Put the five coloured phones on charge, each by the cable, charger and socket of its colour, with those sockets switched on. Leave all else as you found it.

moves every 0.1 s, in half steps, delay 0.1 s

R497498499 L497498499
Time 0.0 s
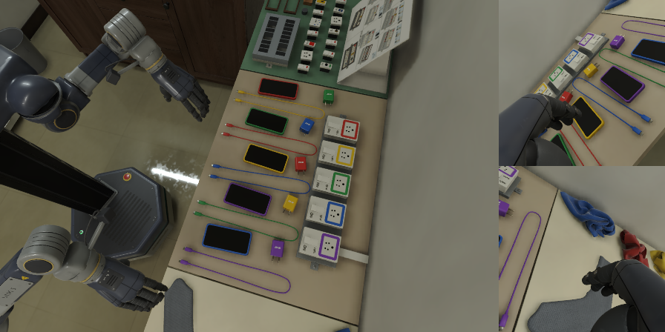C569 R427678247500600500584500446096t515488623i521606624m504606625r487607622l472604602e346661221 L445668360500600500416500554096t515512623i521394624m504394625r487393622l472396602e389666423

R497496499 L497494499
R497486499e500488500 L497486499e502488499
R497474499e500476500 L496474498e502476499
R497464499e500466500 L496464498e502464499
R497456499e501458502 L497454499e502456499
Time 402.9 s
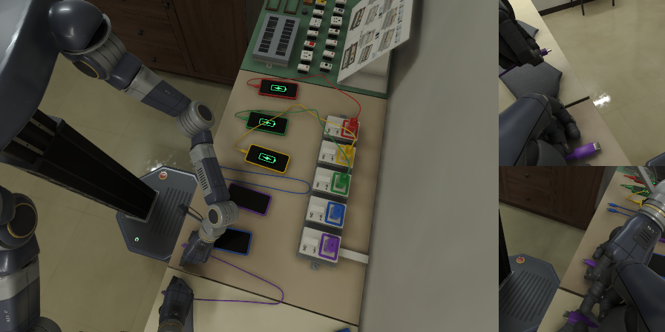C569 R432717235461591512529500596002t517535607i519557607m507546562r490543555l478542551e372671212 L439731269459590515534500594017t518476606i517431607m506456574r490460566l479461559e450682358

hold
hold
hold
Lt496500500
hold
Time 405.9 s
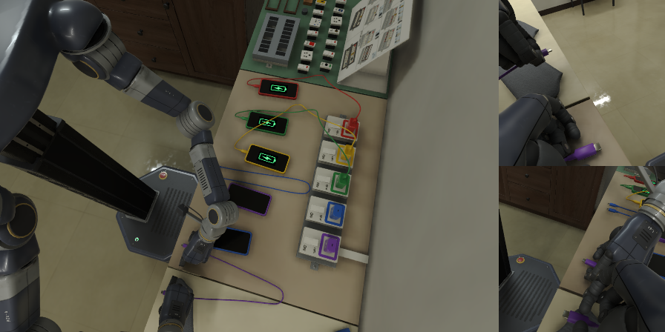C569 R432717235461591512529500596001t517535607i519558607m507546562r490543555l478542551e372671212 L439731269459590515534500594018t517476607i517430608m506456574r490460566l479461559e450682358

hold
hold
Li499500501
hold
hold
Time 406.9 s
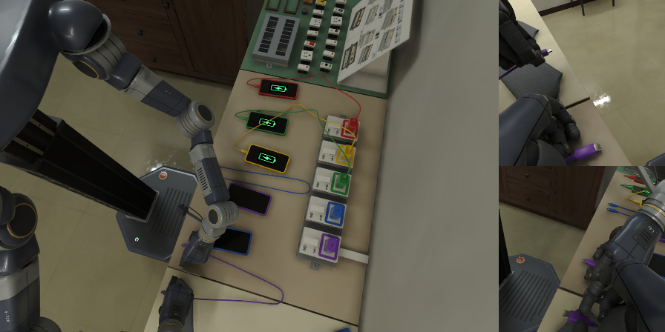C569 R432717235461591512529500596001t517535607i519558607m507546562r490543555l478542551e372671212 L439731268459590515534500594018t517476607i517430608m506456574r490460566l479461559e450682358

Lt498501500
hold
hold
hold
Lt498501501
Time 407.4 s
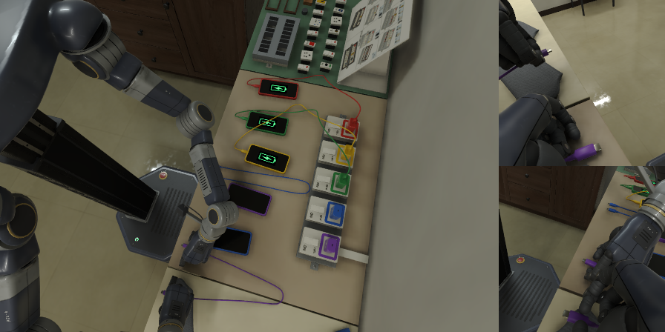C569 R432717235461591512529500596001t517535607i519558607m507546562r490543555l478542551e372671212 L439731268459590515534500594018t517476606i517430608m506456574r490460566l479461559e450682358

Li499500500
hold
L499506506
L499502506
L498498504
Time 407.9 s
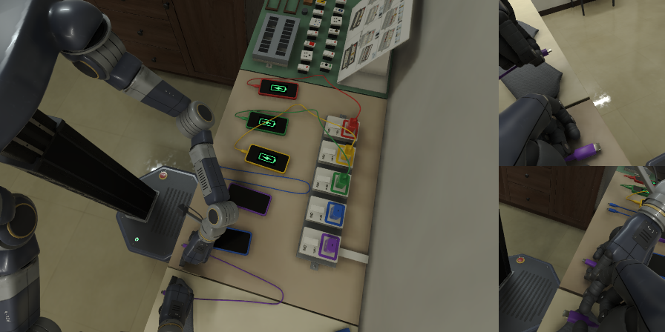C569 R432717235461591512529500596001t517535607i519558607m507546562r490543555l478542551e372671212 L439731269459590515534500594017t517476606i517430608m506456574r490460566l479461559e450682358

L498492504
L499482503t499501501i500501500
Rt503512492i501491495 L499472503t501499500
L499464503
L499460503t502499499e516488501
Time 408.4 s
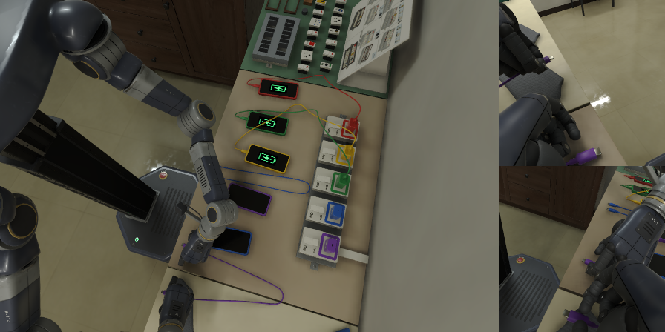C569 R432717235461591512529500596001t518535607i519558607m507546562r490543555l478542551e372671212 L439727269459590515534500594018t515476607i517431608m506456574r490460566l479461559e451682359

L498466501
L498478501
L499488503
hold
hold
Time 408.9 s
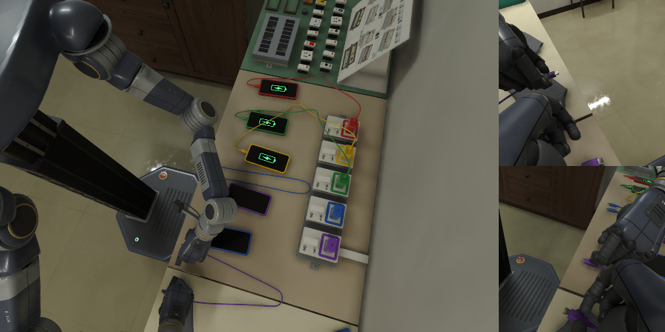C569 R432717235461591512529500596001t519535606i518558607m507546562r490543555l478542551e372671212 L439720269459590515535500594017t517476606i517431608m506456574r490460566l479461559e453680359

hold
hold
hold
Rt500512493
hold
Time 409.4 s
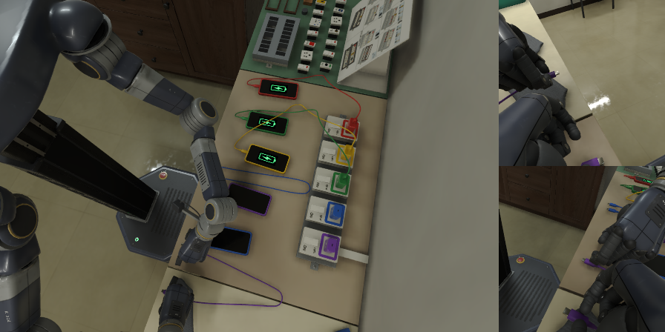C569 R432717235461591512529500596001t519535606i518558607m507546562r490543555l478542551e372671212 L439721269459590515535500594017t517476606i517431608m506456574r490460566l479461559e453680359

hold
hold
hold
hold
hold
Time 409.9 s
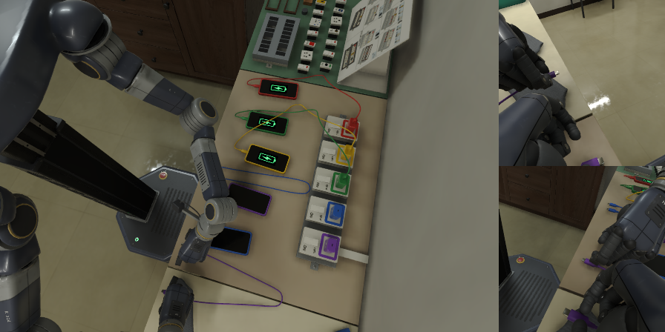C569 R432717235461591512529500596001t519535606i518558607m507546562r490543555l478542551e372671212 L439721269459590515535500594017t517476606i517431608m506456574r490460566l479461559e453680359

hold
hold
hold
hold
hold
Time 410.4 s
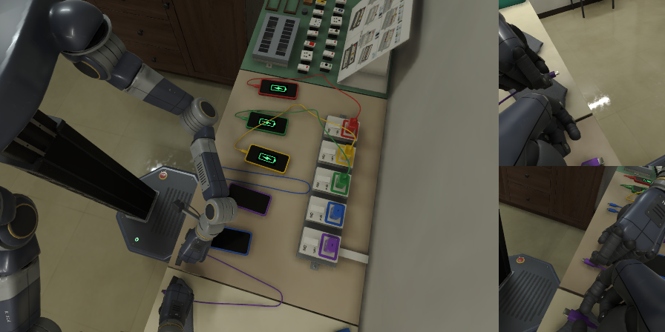C569 R432717235461591512529500596001t519535606i518558607m507546562r490543555l478542551e372671212 L439721269459590515535500594017t517476606i517431608m506456574r490460566l479461559e453680359

hold
hold
hold
Lt500498500i500503500
Li500502499
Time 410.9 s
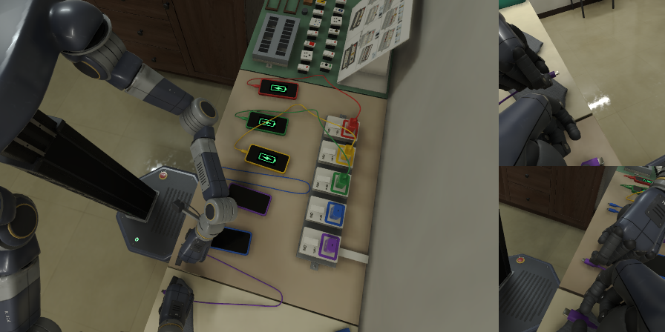C569 R432717235461591512529500596001t519535606i518558607m507546562r490543555l478542551e372671212 L439721269459590515535500594017t517475606i517431608m506456574r490460566l479461559e453680359

Lt501491497i502509496m500500498r500500498l500500499
Lt500497500i500502500m500501500r500499500l500501500
Lt500493497i501508497m500500499r500500499l500500499
Lt499503501i499498502m500500501r500500501l500500501
Lt500498499i500503499m500499500l501500500
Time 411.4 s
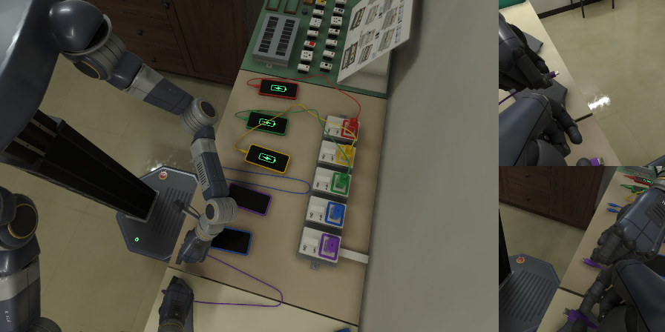C569 R432717235461591512529500596001t519535606i518558607m507546562r490543555l478542551e372671212 L439721269459590515535500594006t517468605i518438606m506457573r490460565l478461559e453680359

Lt500503502i499496502m500500501l501500501
L498498501
Rt499511493 L498492501
L501488502
L511490502
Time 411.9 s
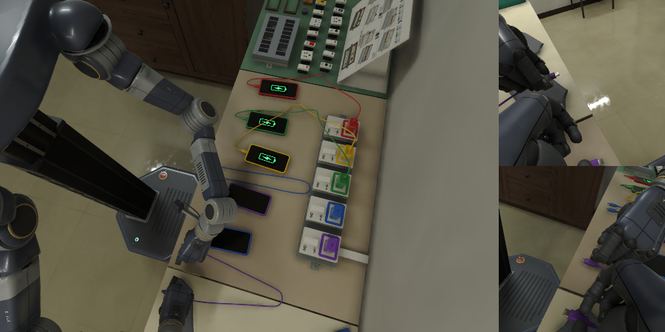C569 R432717235461591512529500596001t518535606i518558608m507546562r490543555l478542551e372671212 L439720269459590515535500594010t517471606i518435608m506457574r490460566l479461560e453680359

L521498502
L530510501
L534520500
L530518501
L518512502
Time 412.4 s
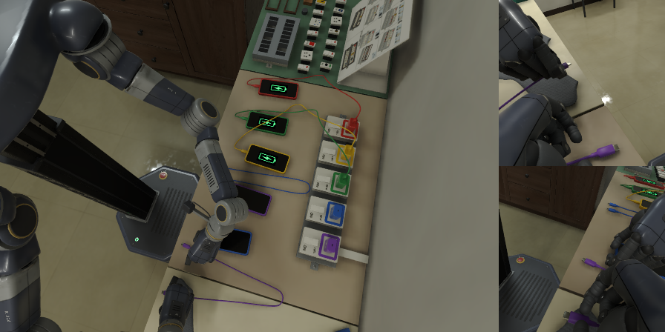C569 R432717235461591512529500596001t517535606i518558608m507546562r490543555l478542551e372671212 L447722268459590515534500594010t517471606i517435608m506457574r490460566l479461560e455677357

L508506502
hold
L499498503
hold
hold
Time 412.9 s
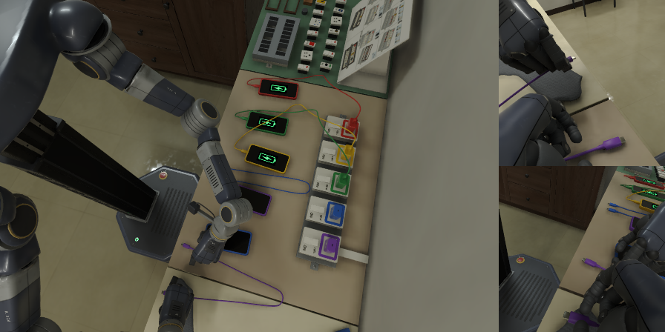C569 R432717235461591512529500596001t517535606i518558608m507546562r490543555l478542551e372671212 L449723268459590515535500594010t517471606i517435608m506457574r490460566l479461560e455677356

L490502502500502500500
L481508504
L466514504500504500500
L459518504500506500500
L463522503500506500500
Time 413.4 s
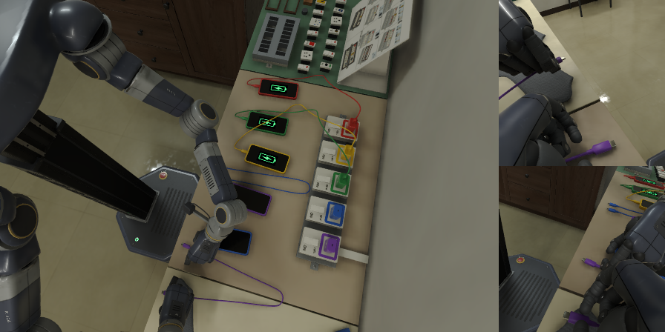C569 R432717235461591512529500596001t517535606i518558608m507546562r490543555l478542551e372671212 L444726269459590516537500593010t517471606i517435608m506457574r490460566l479461560e453679357

L473522504500504500500
L485520503
L495518503
L499514503e503498498
L498508501
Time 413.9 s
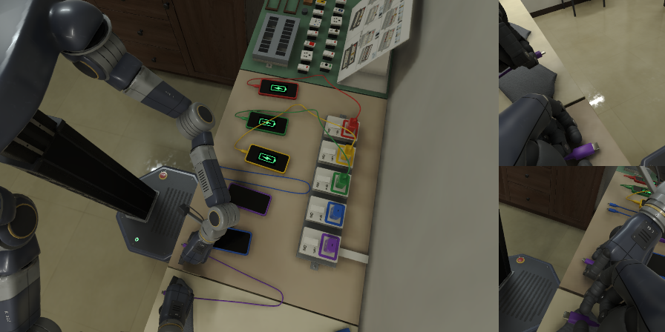C569 R432717235461591512529500596001t517535606i518558608m507546562r490543555l478542551e372671212 L439731269459590518539500592010t517471606i518435607m506457574r490460566l479461560e451681357

hold
hold
Lt499496501i500503501
Li500504501
Lt499495500
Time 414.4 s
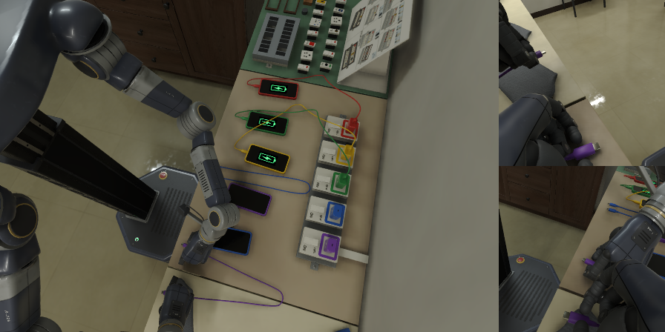C569 R432717235461591512529500596001t517535606i518558608m507546562r490543555l478542551e372671212 L439731269460590517539500592007t518469606i518437608m506457574r490460566l479461560e451681357

Rt502511494i502490493 Li500505500
Li500505500
Li501505500
Li500500501
Lt500493496i501507496m500500498r500500499l500500499
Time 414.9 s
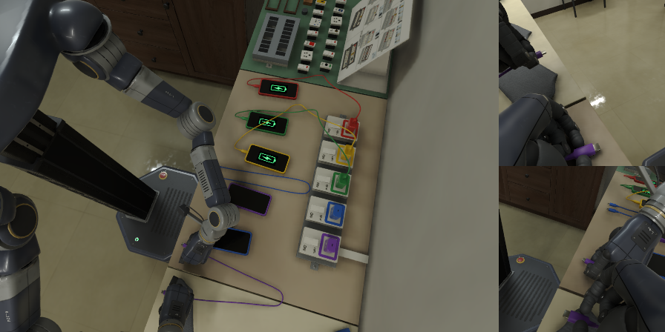C569 R432717235461591512529500596001t518535606i518558607m507546562r490543555l478542551e372671212 L439731269460590517539500592002t518466606i519442608m506457574r490460566l479461560e451681357

Lt502484491i503515490m500500497r500500497l500500497
Lt503478486i505520485m500500497
Lm500500497r500500497
Lt503477485i505522485m500500497r500500497l501499497
Lt502477485m500500497
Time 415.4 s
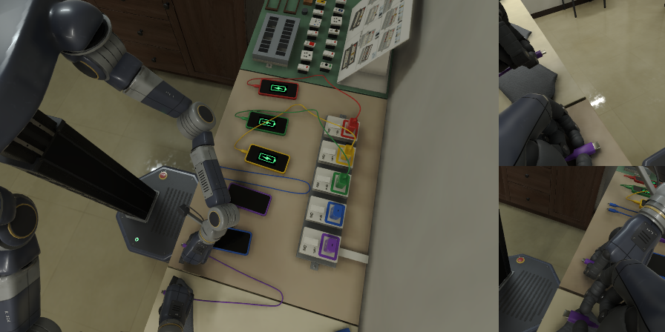C569 R432717235461591512529500596001t518535606i518558607m507546562r490543555l478542551e372671212 L439732269460590517539500592001t519465606i518442607m506457570r490460562l479461556e451681357

Lm500500497r500500497
Lm500500497r500500497l500500498
hold
Lm500500497r500499497l500500498
L499504506
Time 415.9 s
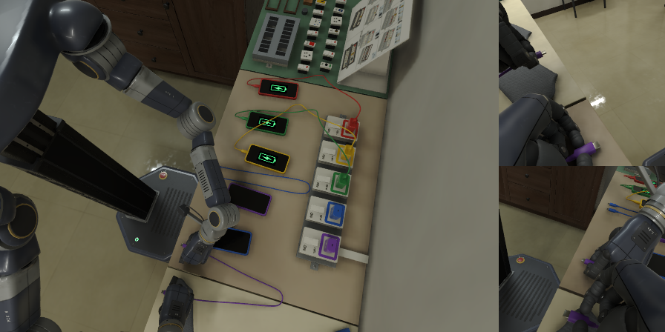C569 R432717235461591512529500596001t518535606i518558607m507546562r490543555l478542551e372671212 L439731269459590517539500592000t519465606i518442607m506457566r490460559l479460553e451681357

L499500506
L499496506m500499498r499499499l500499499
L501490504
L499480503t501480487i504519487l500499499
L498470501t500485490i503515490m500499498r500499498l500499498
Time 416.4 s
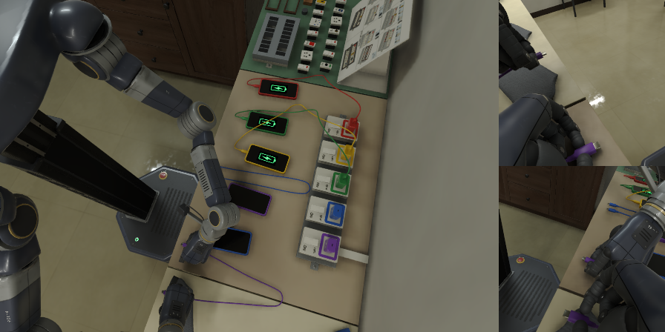C569 R432717235460591512529500596001t518535606i518558607m507546562r490543555l478542551e372671212 L439730269459590517539500592001t519465606i518443608m506456563r490459557l478459552e451681357

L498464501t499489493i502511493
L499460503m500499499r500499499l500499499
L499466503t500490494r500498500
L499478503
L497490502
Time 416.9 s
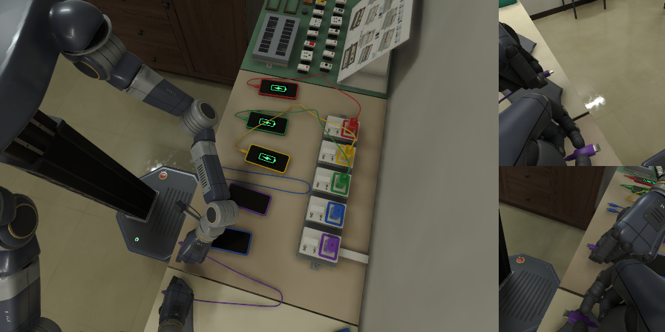C569 R432717235461591512529500596001t518535606i518558607m507546562r490543555l478542551e372671212 L439721269460590517539500592002t518465606i518443608m506455561r490457555l478458550e453679358

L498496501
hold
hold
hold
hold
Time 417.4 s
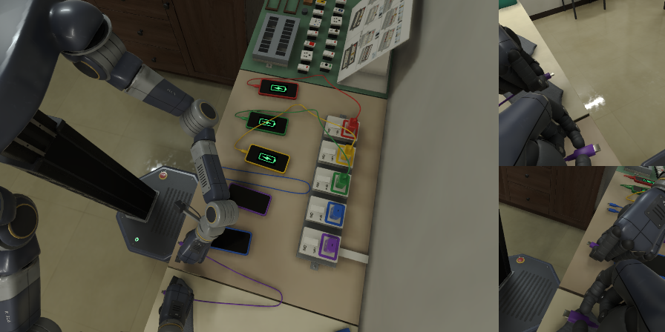C569 R432717235461591512529500596001t518535606i518558607m507546562r490543555l478542551e372671212 L439720269460590517539500592002t518465606i518443608m506454561r490456555l478458550e454679358

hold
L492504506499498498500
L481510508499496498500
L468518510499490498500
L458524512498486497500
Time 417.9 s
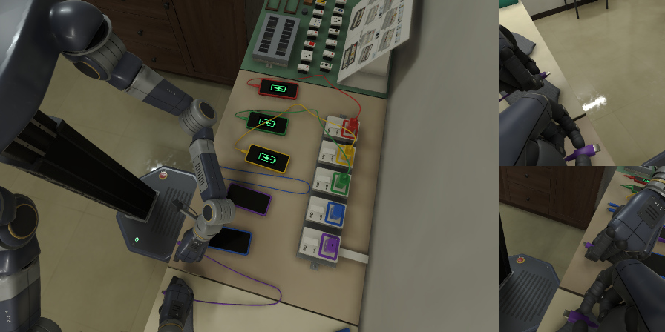C569 R432717235461591512529500596001t518535606i518558607m507546562r490543555l478542551e372671212 L435723270460590515535500594002t518465606i518443608m506454561r490456555l478458550e451682361

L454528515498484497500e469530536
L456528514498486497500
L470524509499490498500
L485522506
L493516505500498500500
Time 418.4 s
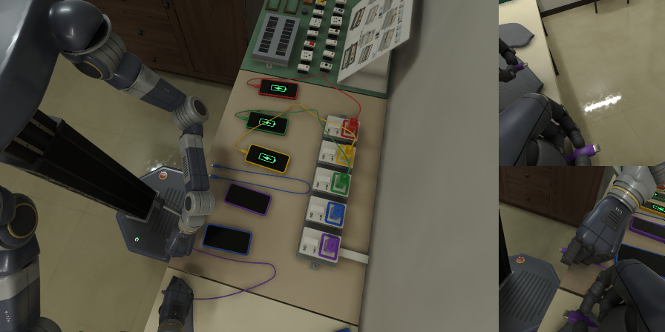C569 R432717235461591512529500596001t518535606i518558607m507546562r490543555l478542551e372671212 L426730272460591510525500597002t518465606i518443608m506454561r490456555l478458550e443689368

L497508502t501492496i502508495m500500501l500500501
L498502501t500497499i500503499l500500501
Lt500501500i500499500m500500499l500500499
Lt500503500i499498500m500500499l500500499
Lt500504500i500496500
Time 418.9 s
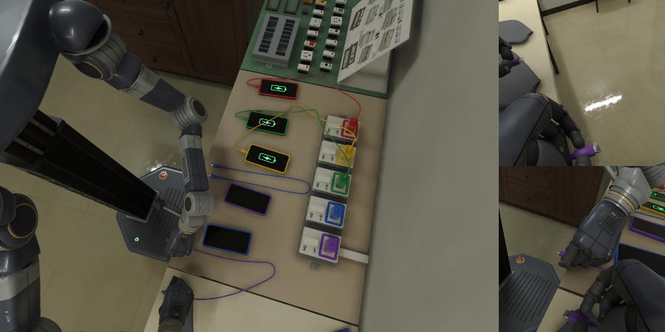C569 R432717235461591512529500596001t518535606i518558607m507546562r490543555l478542551e372671212 L426732272460591510525500597003t517466606i518442608m506454562r490456555l478458550e443689368

hold
Lt500501500i499496500m500501504r500501502l500500502
Lm500502507r500502505l501503504
Lm500500507r500503507l502504505
Lm500500506r500501503l501501504
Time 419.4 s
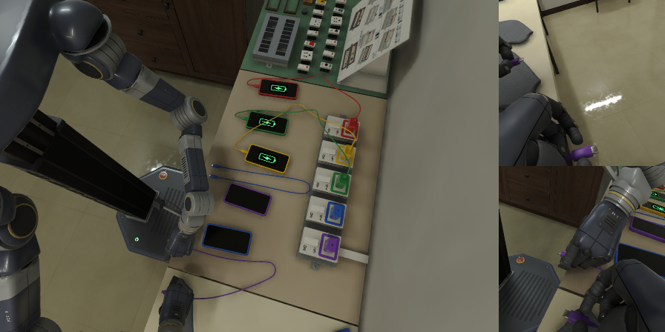C569 R432717235461591512529500596001t518535606i518558607m507546562r490543555l478542551e372671212 L426732272460591510525500597008t517469606i518437608m506456567r490458560l478460553e443689368

L499500503m500500506r500502504l501501503
L499502503499502498500t500500501r500502503l500499504
L501504504499504498500m500501503
L501504504501504497500m500500502r500500502l500500503
L501502502499504496500
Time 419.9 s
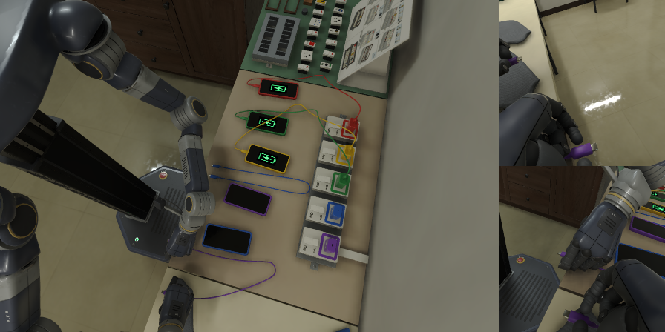C569 R432717235461591512529500596001t518535606i518558607m507546562r490543555l478542551e372671212 L426732273461592510526500596008t517469607i518436608m506457573r490461564l479460558e443689368

Lr500499501
L499500503r500499501
Lt500496500i501505500
Lt500495500i501506500r500500501
hold
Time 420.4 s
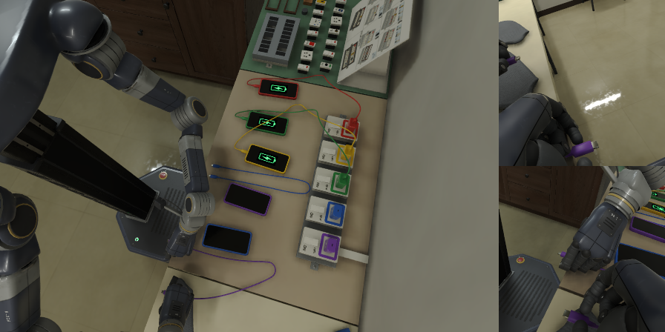C569 R432717235461591512529500596001t518535606i518558607m507546562r490543555l478542551e372671212 L427733273463592511528500596005t518467607i518439608m507456574r490460566l479461559e443689368

Li501506500
Lt500498498i501505497
Lt501489492i502513491m500500497r500500497l500500498
Rt500511494i502490495 Lt503480486i504519485l501500497
Lt502485491i502514491m500500497
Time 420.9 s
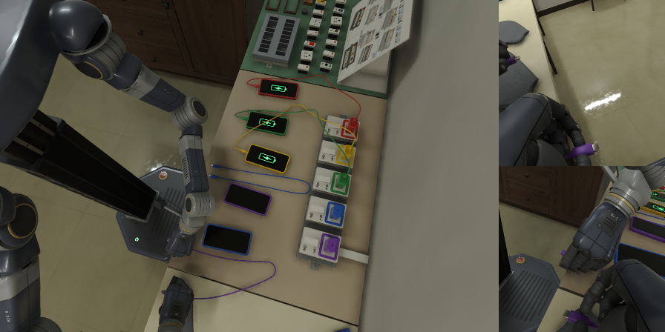C569 R432717235461591512529500596001t518535606i518558607m507546562r490543555l478542551e372671212 L427733273463592511528500596000t518465606i520444607m507456573r490460565l478461558e443689368

Lt502489494i501511495m500500497r500500497l501499497
Lt501490495i501510496m500500497
Lm500500497r500500497l500500498
Lm500500497r500500497l500500498
hold
